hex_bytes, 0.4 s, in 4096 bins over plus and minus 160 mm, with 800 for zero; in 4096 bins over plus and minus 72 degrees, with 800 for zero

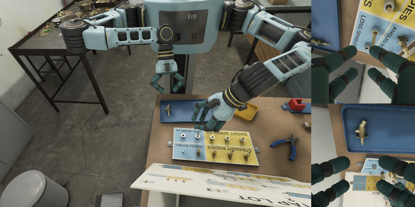R 22 472 484, 4 85 -53, 100 -1 6, 32, tips 18 -22 110, 19 26 111, -19 25 111, -19 -26 111. L 123 467 333, -49 87 8, 15 17 -97, 16, tips 19 16 131, 19 -16 131, -19 -15 131, -19 15 131. Base. Camera 567, -4 74 67, 100 6 0

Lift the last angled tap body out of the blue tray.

813800803800800800DBA7FF82D7F38007C37ED8007D27EE80084A7F08F87A37188F767E5EFDBC800800800800800800800800800800800800800800800
